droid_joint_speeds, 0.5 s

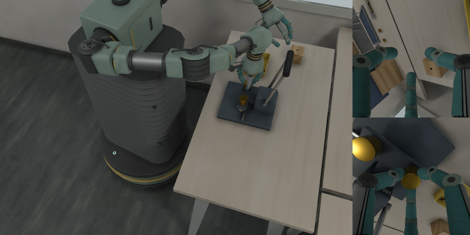R joints 99 -9 -105 64 -104 97 113, 512 114 100, -2 -3 -100, -31 95 -2, 25, tips 0 -20 146, 17 9 146, -18 10 146. L joints 69 69 -63 116 -139 73 -139, 572 340 167, 69 -16 -71, -72 -28 -64, 50, tips 0 33 146, 28 -17 146, -29 -16 146. Torso joints 259. Base. Camera 747 -792 1163, -32 48 -82, 87 49 -5

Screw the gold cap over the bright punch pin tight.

[-0.04, 0.01, 0.07, 0.00, -0.08, 0.06, 0.45, 0.93, 0.000, 0.000, 0.000, 0.000, 0.000, 0.000, 0.000, 0.000, 0.000, 0.00, 0.00, 0.00, 0.00, 0.00, 0.00, 0.00, 0.65, 0.000, 0.000, 0.000, 0.000, 0.000, 0.000, 0.000, 0.000, 0.000, -0.001, 0.000, 0.000, 0.000]
